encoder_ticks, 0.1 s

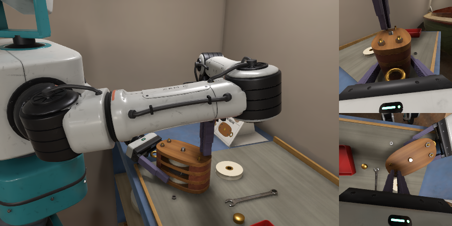R joints 100 34 -99 95 -82 86 -98, 481 -147 136, 0 0 -100, 36 93 0, 12. L joints 68 38 -111 101 -124 -11 7, 438 -60 34, 25 -92 -31, -96 -26 0, 98. Torso joints 387. Base. Camera -59 -652 552, 58 72 -38, 79 -62 1
3185,2435,920,3132,1111,3021,928,12,2817,2484,784,3199,633,1924,2123,98,387,0,0,2048

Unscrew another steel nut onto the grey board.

3182,2435,922,3131,1111,3023,597,0,2814,2485,786,3198,633,1922,2121,88,388,0,0,2048
